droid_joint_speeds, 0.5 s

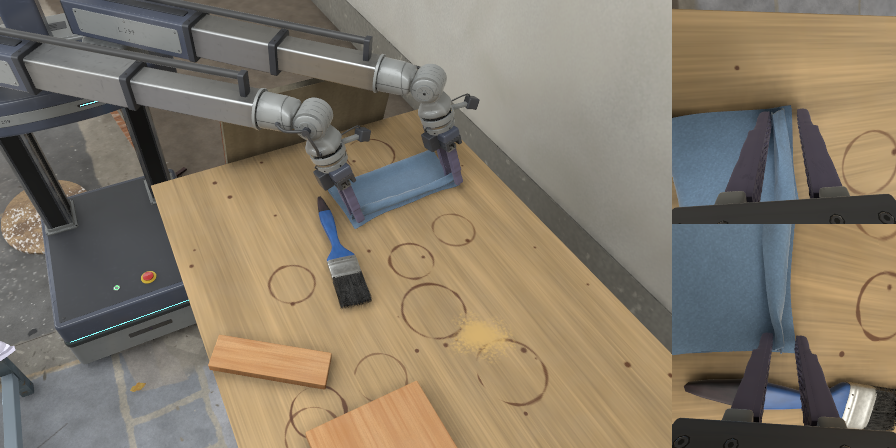R joints -48 206 232 0 -68 135, 669 523 804, 25 28 -93, 96 1 26, 23. L joints 45 174 194 -1 -68 -132, 657 776 804, 25 28 -93, 96 1 26, 27. Torso joints 537. Camera 1316 160 1602, -60 29 -75, 43 90 1

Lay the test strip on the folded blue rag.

[0.02, 0.007, 0.006, 0.01, 0.00, -0.02, 0.62, -0.02, 0.007, 0.007, -0.01, 0.00, 0.02, 0.62, 0.001]
